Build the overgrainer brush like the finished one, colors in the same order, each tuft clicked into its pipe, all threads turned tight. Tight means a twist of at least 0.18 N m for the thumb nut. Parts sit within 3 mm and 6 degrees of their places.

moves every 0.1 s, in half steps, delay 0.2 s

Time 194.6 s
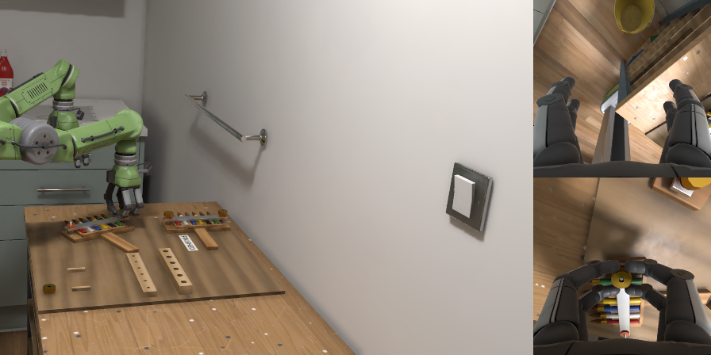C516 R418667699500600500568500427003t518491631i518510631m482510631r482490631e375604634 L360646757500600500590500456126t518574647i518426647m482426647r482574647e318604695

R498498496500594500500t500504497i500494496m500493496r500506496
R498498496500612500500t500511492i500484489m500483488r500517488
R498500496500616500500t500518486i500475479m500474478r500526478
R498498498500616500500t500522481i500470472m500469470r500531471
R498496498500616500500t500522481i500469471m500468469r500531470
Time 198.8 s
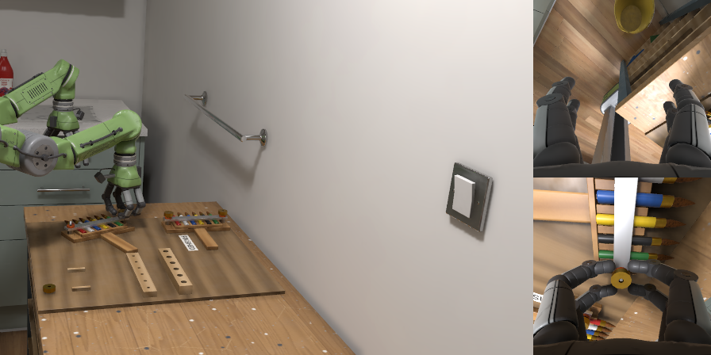C516 R418667699500600500413500549014t519485631i518515631m482515631r482485631e375610635 L360646757500600500590500456126t518574647i518426647m482426647r482574647e318604695

R500498496500384500500
R500498496500386500500
R498498496500384500500
R498498496500384500500
R500498496502384500500
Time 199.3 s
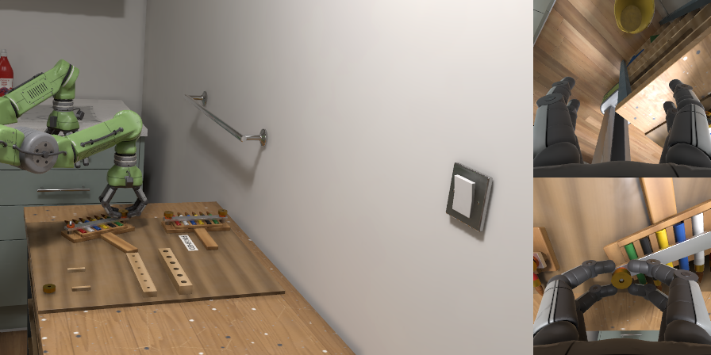C516 R418667699500600500417500444014t519485631i518515631m482515631r482485631e375608635 L360646757500600500590500456126t518574647i518426647m482426647r482574647e318604695

R500496498502386500500
R500498496500384498500
R500498496500384498500
R498498498500384500500
R498498498500394500500
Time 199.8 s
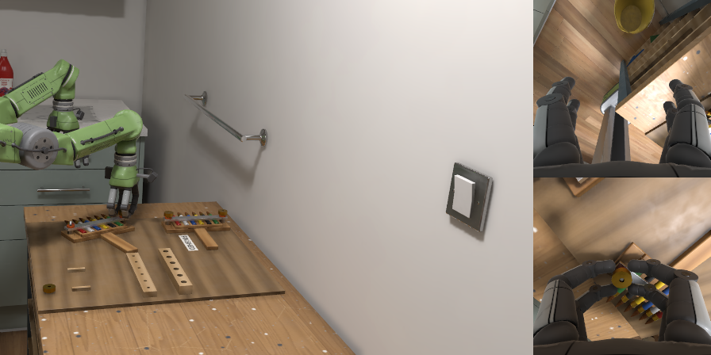C516 R418667699500600500513500401014t519485631i518515631m482515631r482485631e374605634 L360646757500600500590500456126t518574647i518426647m482426647r482574647e318604695

R500498498500434500500
R500498496500476500500
hold
hold
Rt500503500i500497500m500497500r500503500
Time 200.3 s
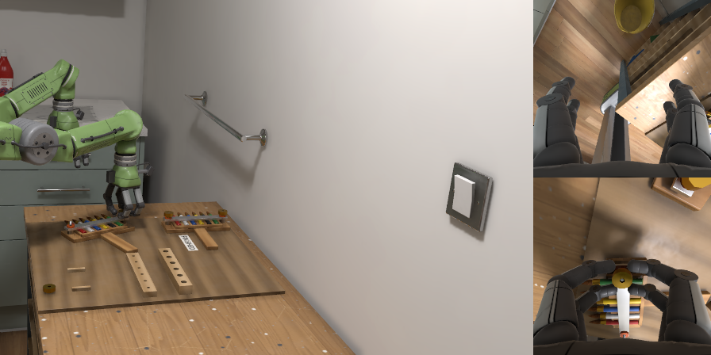C516 R418667699500600500569500428014t519485631i518515631m482515631r482485631e375603635 L360646757500600500590500456126t518574647i518426647m482426647r482574647e318604695

R498500498500502500500t500505500i500495500m500495500r500505500
Ri500495500m500495500r500505500
R498498496502502500500t500504500i500495500m500495500r500505500
Rt500504500i500495500m500495500r500505500
R500498496500510500500i500495500m500495500r500505500
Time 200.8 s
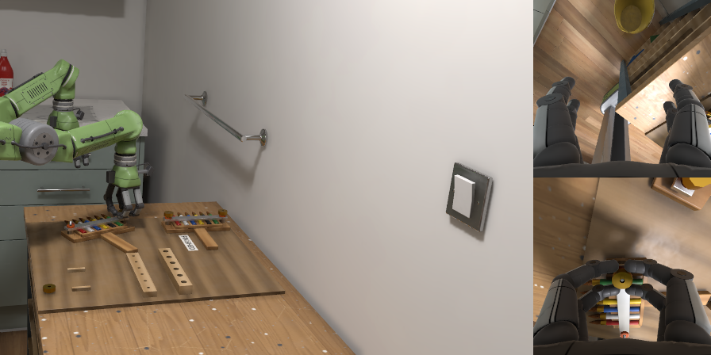C516 R418667699500600500568500426004t519490631i518510631m482510631r482490631e374604634 L360646757500600500590500456126t518574647i518426647m482426647r482574647e318604695

R500498498500550500500t500504500i500495500m500495500r500504500
R498498498500592500500t500500499i500498499m500499499r500501499
R498498496500612500500t499509494i500485490m500485490r500515490
R498498496500616500500t499518485i500474477m500473477r500526477
R498498498500616500500t500523480i500469468m500467468r500532468
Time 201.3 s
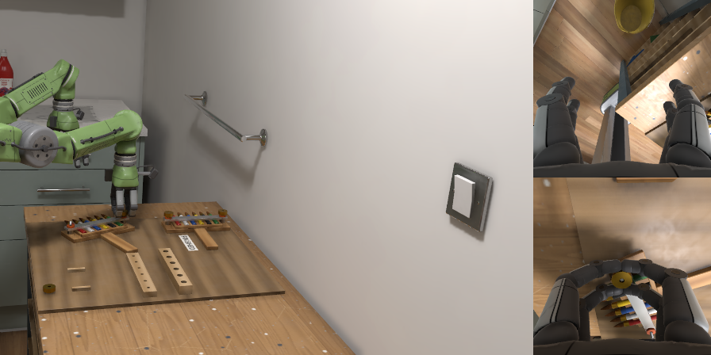C516 R418667699500600500515500401000t519493630i518505631m482506631r482494630e374606634 L360646757500600500590500456126t518574647i518426647m482426647r482574647e318604695

R498496498502616500500m500468469r500531469
R498496498502616500500i500470469r500532469
R498498496500616500500t500521481m500467469
R498498498500616500500t499521481
R498496498500616500500
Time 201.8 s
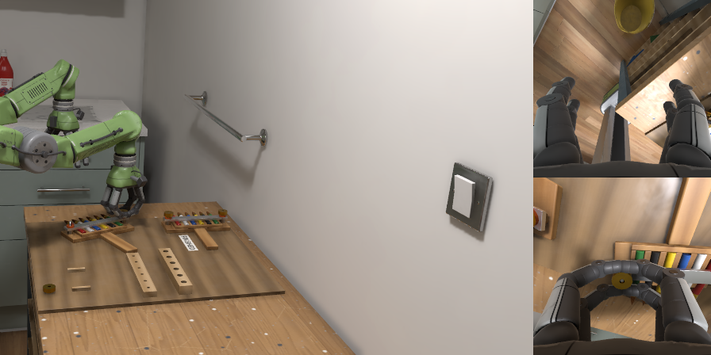C516 R418668699500600500419500442000t519495630i518503630m482506630r482496630e374609634 L360646757500600500590500456126t518574647i518426647m482426647r482574647e318604695

R498496498500616500500i500469469m500467468
R498498498500616500500
R500498498500614500500t501522480i500469468r500532467
R500498498500614502500
R500498498500616500500m500467467
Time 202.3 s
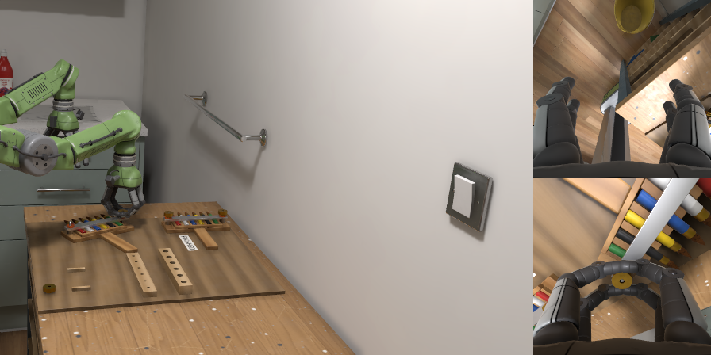C516 R418667699500600500411500546000t518495630i518503630m482505631r482496631e374610635 L360646757500600500590500456126t518574647i518426647m482426647r482574647e318604695

R500498498500616500500
R500498496502616500500m500467466r500532466
R500498496500616500500
R500498496500616500500
R498500496500616500500t499523480
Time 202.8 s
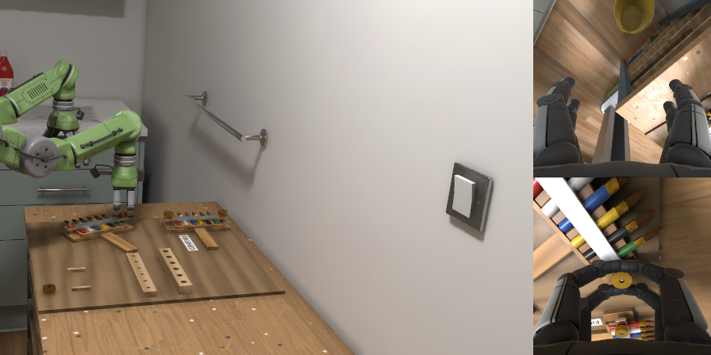C516 R418667699500600500501500600000t519495630i518503630m482504631r482496631e375611635 L360646757500600500590500456126t518574647i518426647m482426647r482574647e318604695

R498498496502616500500i500468467
R498498496502608500500
R500498496500568500500
Rt500523479m500467465r500533465
hold
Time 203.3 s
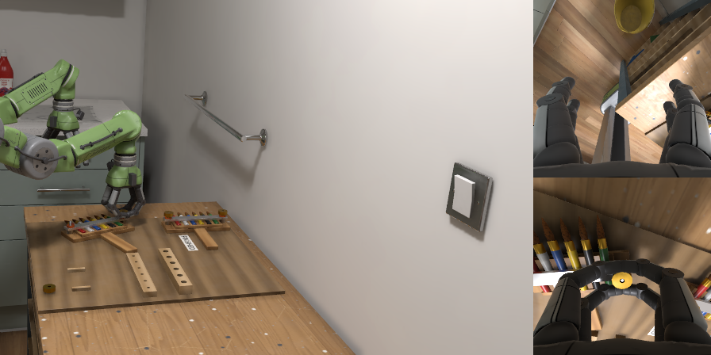C516 R418667699500600500582500557000t518496631i518503631m482505631r482497631e375612635 L360646757500600500590500456126t518574647i518426647m482426647r482574647e318604695

hold
Rt500520482i500470471m500469470r500530470
Rt500507491i500485486m500484485r500514485
Rt500492499i500507498m500506497r500493497
Rt500485501i500516500m500514499r500484499
R498498498m500515501
Rt500491501i500513502r500487502
